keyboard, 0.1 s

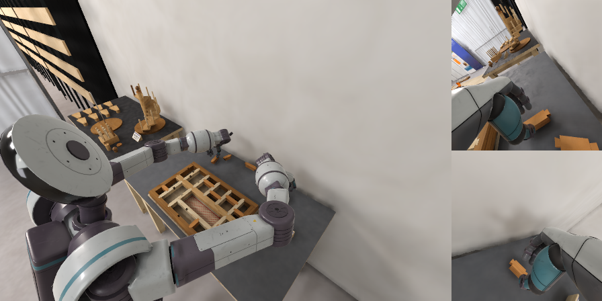R 287 962 809, 0 100 1, 99 0 -15, 32, tips 21 32 153, 34 85 154, 9 85 154. L -151 1003 1199, 0 100 1, 86 1 -52, 34, tips 22 -31 153, 34 -85 155, 10 -85 154. Base. Camera 1848, -4 63 78, 100 6 0

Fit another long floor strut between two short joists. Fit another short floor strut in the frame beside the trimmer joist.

R> d7 f8 s2 e3
